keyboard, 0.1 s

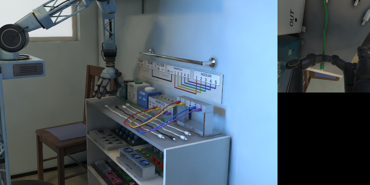R -178 444 2038, 1 100 0, -75 1 -66, 0, tips 0 -11 158, 30 110 168, 0 7 160, -30 110 168. Camera 491, 0 21 98, 100 0 0

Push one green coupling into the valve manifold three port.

> a1 r25 w1 i2 e4 l2 index 0 -3 2 ring 0 -2 2
